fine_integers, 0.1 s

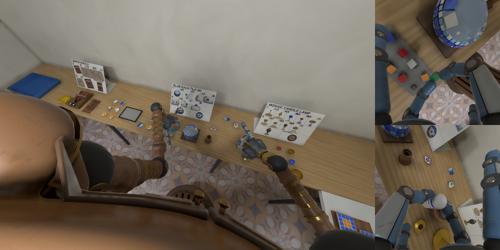R 571 -228 253, 65 37 -67, 50 -87 0, 26, tips 0 -22 178, 127 0 173, 0 23 179, -116 0 177. L 585 303 97, 1 -37 -93, 15 -92 37, 15, tips 0 17 163, 129 0 171, 0 -17 163, -133 0 168. Base. Head 18 57. Camera 101 20 1040, 51 17 -84, 31 -95 0
57073,-22789,25307,-25990,-6894,-11654,2596,0,-2224,17832,12663,-11,17263,28,2332,17859,-11556,-12,17688,58462,30307,9700,27546,2091,-283,1515,0,1730,16314,12867,0,17088,-5,-1745,16307,-13328,0,16785,0,0,0,3132,9994

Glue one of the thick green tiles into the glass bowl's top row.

57055,-22796,25325,-25986,-6892,-11654,1141,0,-1274,17334,12996,-11,17023,59,932,17157,-11545,-12,17690,59764,27271,10728,26031,2454,-439,36,0,1332,16017,12652,0,17201,-5,-1195,15950,-12900,1,17071,-3,-4,2,3115,9999
